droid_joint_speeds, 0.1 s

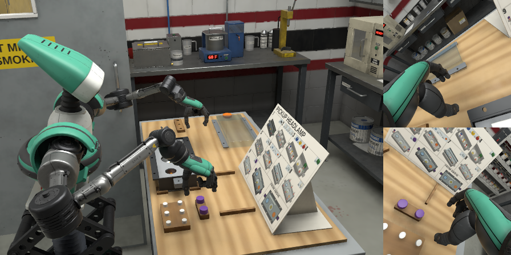R joints 79 90 -53 129 77 -73 40, 456 -316 145, 1 1 -100, 100 0 1, 46, tips 15 5 125, 15 89 126, 6 44 75, -10 40 66, -21 39 60. L joints 72 59 -47 118 53 -88 52, 540 233 127, 6 0 -100, -99 -10 -6, 61, tips 15 -9 124, 24 -84 126, 6 -85 126, -10 -40 66, -21 -40 59. Torso joints 209. Base. Camera 293 -1270 773, 14 91 -40, 99 -16 -3

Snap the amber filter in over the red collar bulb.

[0.00, -0.01, 0.00, -0.01, 0.00, -0.01, 0.00, 0.52, 0.000, 0.000, 0.000, 0.000, 0.000, 0.000, 0.000, 0.000, 0.000, 0.000, 0.000, 0.000, 0.000, 0.000, 0.000, 0.05, -0.03, 0.05, -0.70, 0.04, 0.20, -0.45, 0.37, 0.000, 0.000, 0.000, 0.000, 0.000, 0.000, 0.000, 0.000, 0.000, 0.000, 0.000, 0.000, 0.000, 0.000, 0.000, -0.001, 0.000, 0.000, 0.00]
